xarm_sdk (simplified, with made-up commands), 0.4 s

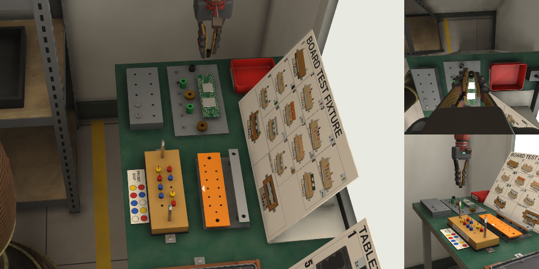R 795 -26 101, 0 0 -100, 86 -51 0, 15. Camera -51 -949 1386, 41 44 -80, 79 -61 7
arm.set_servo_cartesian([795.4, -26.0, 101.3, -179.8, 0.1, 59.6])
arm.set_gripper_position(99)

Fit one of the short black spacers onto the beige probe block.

arm.set_servo_cartesian([737.8, -78.5, 153.0, -179.5, 0.2, 59.6])
arm.set_gripper_position(0)
